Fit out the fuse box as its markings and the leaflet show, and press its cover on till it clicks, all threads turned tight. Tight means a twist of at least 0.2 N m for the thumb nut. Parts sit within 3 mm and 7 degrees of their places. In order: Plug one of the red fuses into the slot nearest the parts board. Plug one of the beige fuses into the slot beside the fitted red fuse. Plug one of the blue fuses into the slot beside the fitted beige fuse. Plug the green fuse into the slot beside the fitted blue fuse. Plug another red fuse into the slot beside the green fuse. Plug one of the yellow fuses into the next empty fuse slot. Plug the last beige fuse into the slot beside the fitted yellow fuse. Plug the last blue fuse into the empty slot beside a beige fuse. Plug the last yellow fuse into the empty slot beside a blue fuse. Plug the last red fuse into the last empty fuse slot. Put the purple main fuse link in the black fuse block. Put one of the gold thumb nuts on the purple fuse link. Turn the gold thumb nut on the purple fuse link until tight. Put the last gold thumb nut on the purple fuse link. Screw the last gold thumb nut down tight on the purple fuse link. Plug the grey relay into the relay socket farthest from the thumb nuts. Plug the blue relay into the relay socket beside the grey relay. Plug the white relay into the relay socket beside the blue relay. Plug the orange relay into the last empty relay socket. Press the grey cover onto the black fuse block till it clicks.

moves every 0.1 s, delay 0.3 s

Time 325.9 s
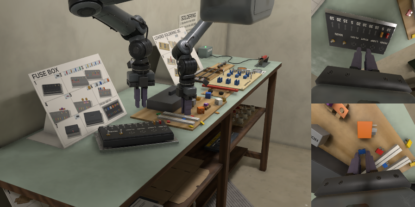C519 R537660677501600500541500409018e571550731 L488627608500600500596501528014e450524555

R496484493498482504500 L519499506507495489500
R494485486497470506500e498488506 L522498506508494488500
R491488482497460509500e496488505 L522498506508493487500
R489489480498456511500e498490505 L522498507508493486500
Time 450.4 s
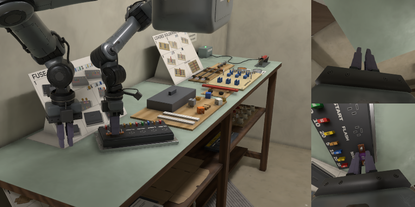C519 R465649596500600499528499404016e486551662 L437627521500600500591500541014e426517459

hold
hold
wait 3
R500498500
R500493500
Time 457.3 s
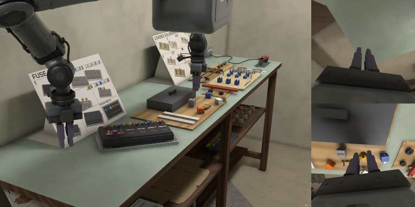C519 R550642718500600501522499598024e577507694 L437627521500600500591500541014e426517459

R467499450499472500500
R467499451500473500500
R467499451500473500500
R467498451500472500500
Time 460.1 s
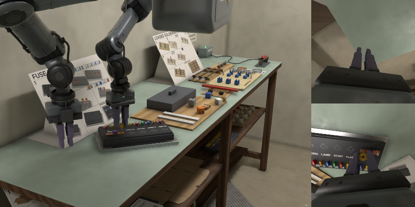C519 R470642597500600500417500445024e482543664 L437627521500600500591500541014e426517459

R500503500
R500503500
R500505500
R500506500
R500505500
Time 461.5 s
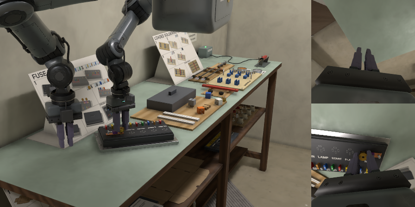C519 R471646598500600500414500449023e483546664 L437627521500600500591500541014e426517459

R500501500500557500500
R500501500500556500500
R500501500500556500500e505506500
R500500500500557500500e502503500
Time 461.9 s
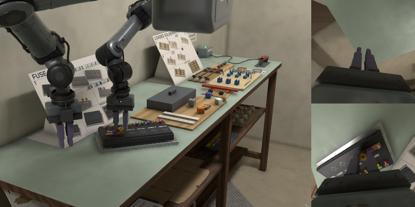C519 R470646598500600500402500519023e488551664 L437627521500600500591500541014e426517459

R501500500500557500500e500500500
R501500499500557500500e501501500
R501500499499556500500e500500500
R501500499499556500500e501501500
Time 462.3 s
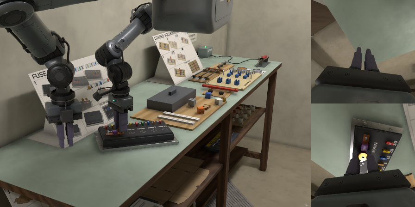C519 R470647598500600500460500592023e490554664 L437627521500600500591500541014e426517459

R501500499499556499500e500500500
R501500499499556499500e502502500
R501500499499557500500e500500500
R501500499500557500500e501501500
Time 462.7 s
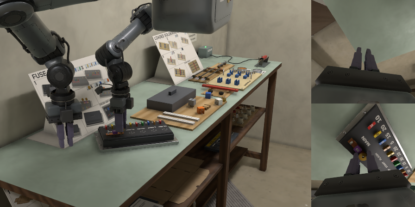C519 R470647598500600500533500594023e491554665 L437627521500600500591500541014e426517459

R500500498499556499500e500500500
R500500498499556500500e502501500
R500500498499556500500e501500500
R500500498499556500500e502501500
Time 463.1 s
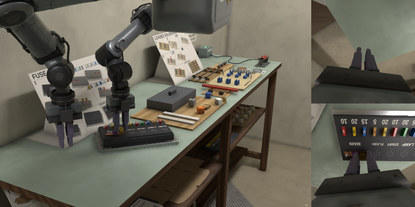C519 R470647598500600500593500536023e491555665 L437627521500600500591500541014e426517459

R500500498499557500500e500500500
R500500498499557500500e502502500
R500500498499556500500e500500500
R499500499499556500500e502501501
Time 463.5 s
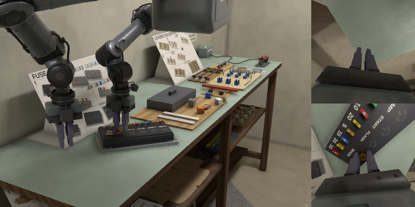C519 R471647598500600500589500454023e491555665 L437627521500600500591500541014e426517459

R499500499499557500500
R499500499499553500500
R499500499499533500500
hold
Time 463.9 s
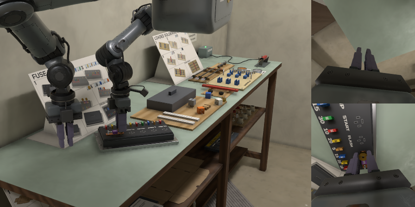C519 R471647598500600500523500403023e492555665 L437627521500600500591500541014e426517459

hold
hold
R499500499500500500510
hold
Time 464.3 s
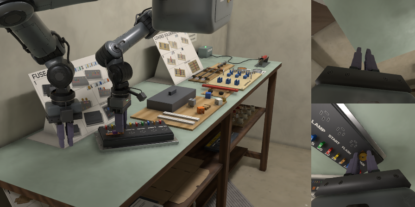C519 R471647598500600500473500404023e495559664 L437627521500600500591500541014e426517459

hold
hold
hold
hold
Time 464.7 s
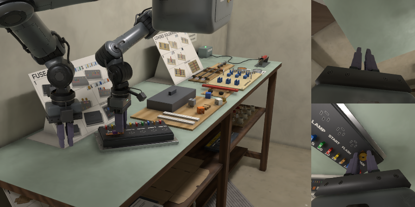C519 R471647598500600500473500404023e495559664 L437627521500600500591500541014e426517459

R501500501500487500500e497495503
R501500501500464500500
R500500500500447500500
R500500499500442500500e486485501
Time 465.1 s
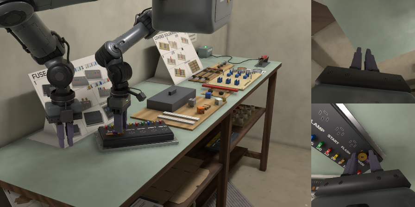C519 R471647597500600500475500403033e495559664 L437627521500600500591500541014e426517459

R500500500500442500500
R500499500500442500500
R501500500500442500500
R500500500500442500500e485483498
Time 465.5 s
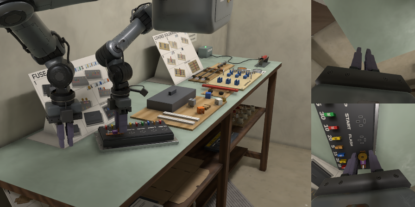C519 R470647598500600500560500420033e489552665 L437627521500600500591500541014e426517459

R500500500500442500500
R499500500500442500500
R500500500500442499500
R500500501500442500500e485482493
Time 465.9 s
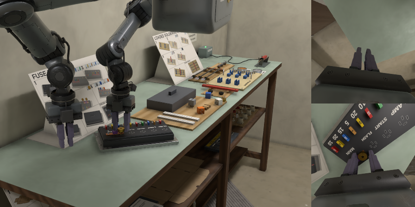C519 R471647597500600500599500484033e485547664 L437627521500600500591500541014e426517459

R500500500500442500500
R500500500500442500500
R500500500500442500500
R500499500500442500500
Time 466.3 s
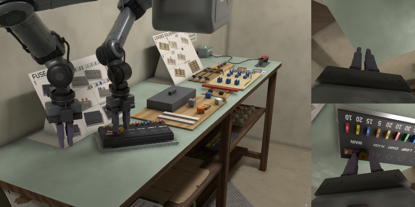C519 R471647597501600500567499574033e477538661 L437627521500600500591500541014e426517459

R500500500500441500500e492490494
R500500500500441500500e496495497
R501500500500442500500e497496498
R500500500500442500500e499498499
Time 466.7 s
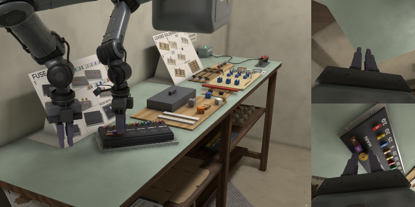C519 R470647597500600501484499599033e472533657 L437627521500600500591500541014e426517459

R500500500500442500500e498497498
R500500500500442500500e499498499
R500500500500442500500e500499501
R500500500500442500500e500500500
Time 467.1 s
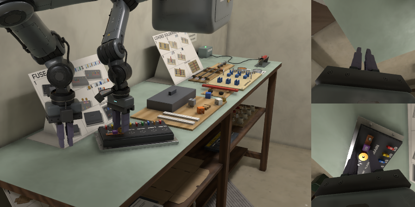C519 R471647598500600501414499550033e471531656 L437627521500600500591500541014e426517459

R500500500500442500500e500500500
R500500500500442500500
R500500501500455500467
R499499500500479500500
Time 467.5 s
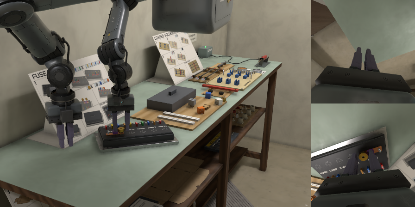C519 R471647597499600500403499475033e471531656 L437627521500600500591500541014e426517459

hold
hold
R500500500500500500500
hold
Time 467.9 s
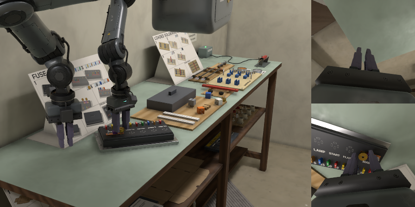C519 R471647598499600500428499430025e468528654 L437627521500600500591500541014e426517459

R500500500500513500500
R500500500500537500500
R500500500500553500500
R500500500500558500500
R500500500499558500500
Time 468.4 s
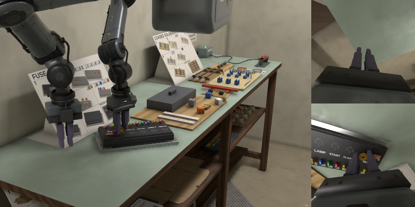C519 R470647598499600500418500442025e470530656 L437627521500600500591500541014e426517459

R500500500499558500500
R500500500500558500500
R500500500500558500500
R500500500500558500500
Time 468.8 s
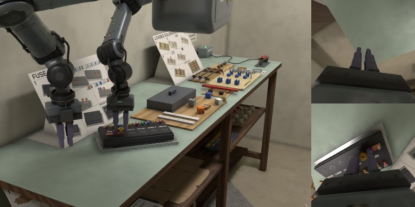C519 R470647598500600500401500515025e475536660 L437627521500600500591500541014e426517459

R501500500500558500500
R501500500500558500500
R501500499500558500500
R501500499500559500500
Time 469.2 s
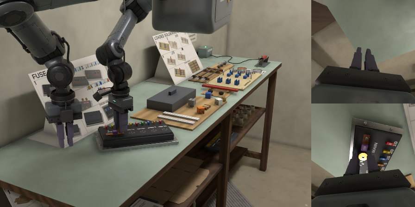C519 R470647598500600501449499586025e481544663 L437627521500600500591500541014e426517459

R501500499499558500500
R501500499499558500500e511511501
R501500499500558500500e502502500
R500500499500558500500
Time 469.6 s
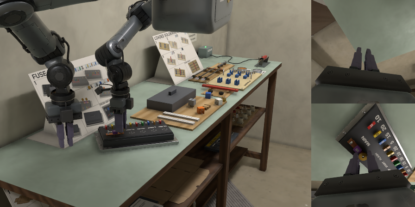C519 R470647598500600501534499594025e487551664 L437627521500600500591500541014e426517459

R500500499499558500500e502502501
R500500499499559500500e501501501
R500500499499559500500e500499500
R500500499500558500500e502501500
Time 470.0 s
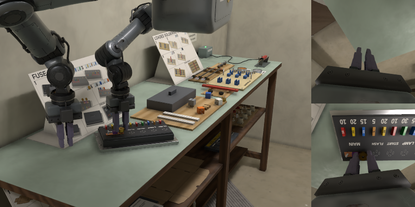C519 R471647598500600501594499533025e491554664 L437627521500600500591500541014e426517459

R500499499500558500500e501501500
R500499499499559500500e503502501
R500499499499558500500e501500501
R500499499500558500500e501501500
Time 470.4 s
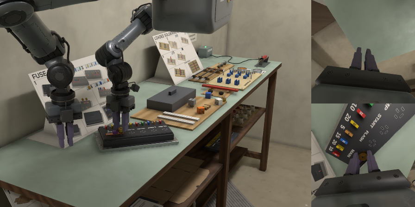C519 R471647598500600500579500439025e491555665 L437627521500600500591500541014e426517459

R499499499500558500500
R499499499499545500500
R499499499499522500500
hold
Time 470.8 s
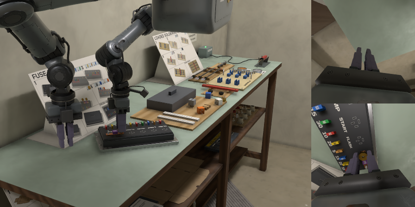C519 R471647598500600500514500401025e492555665 L437627521500600500591500541014e426517459

hold
R500499499500500501510
R500499499500500501508
hold
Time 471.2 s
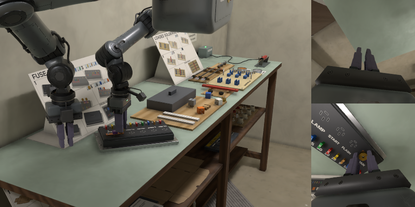C519 R471647598500600500473500404025e494558664 L437627521500600500591500541014e426517459

hold
hold
hold
R500500501500496500500
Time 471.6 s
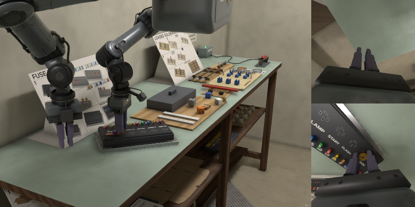C519 R471647598499600500472500404025e495558665 L437627521500600500591500541014e426517459

R500500501500475500500e493492501
R500500500500453500500
R499500500500444500500
R500501500500442500500e487486500
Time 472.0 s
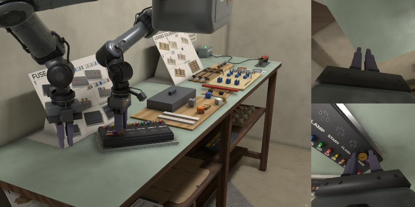C519 R471647597499600500475499403033e494558665 L437627521500600500591500541014e426517459

R500500500500442500500
R500499500500442500500
R501500499500442500500e486484498
R500500500500441500500
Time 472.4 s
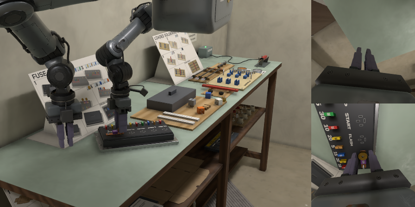C519 R471647597500600499551499414033e489552665 L437627521500600500591500541014e426517459

R499500501500442501500
R500500500500442500500e486484496
R501500500500442500500
R500499500500442500500e485482493
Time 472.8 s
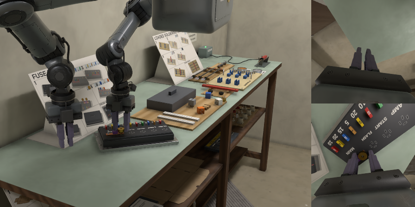C519 R470647597500600499600500496033e482544663 L437627521500600500591500541014e426517459

R500500500500442500500
R500500500500442500500
R500500500499441500500
R500500500499441500500e493491496
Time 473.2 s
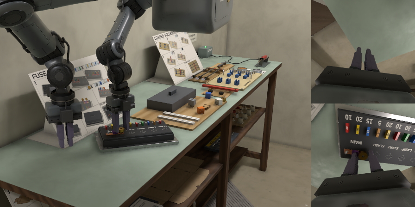C519 R471647597501600499575500567033e477538661 L437627521500600500591500541014e426517459

R500500500500442501500e499499500
R501500500500442501500e499499499
R500499500500442500500e498498498
R499499500500442500500e499499499
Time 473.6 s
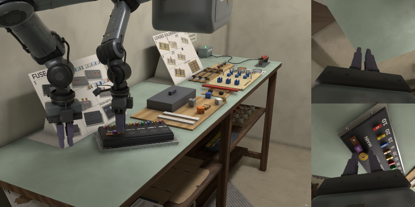C519 R470647597501600499495501600033e472533658 L437627521500600500591500541014e426517459

R500500500500442500500e499498499
R500500501500442500500e500499500
R500500500500442500500e499499500
R500500500500442500500e498497499
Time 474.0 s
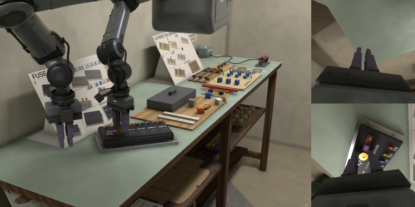C519 R471647597501600500420500560033e472532657 L437627521500600500591500541014e426517459

R500500500500442500500
R500500500500446500467
R500500500499466500500
R500500500499488500500
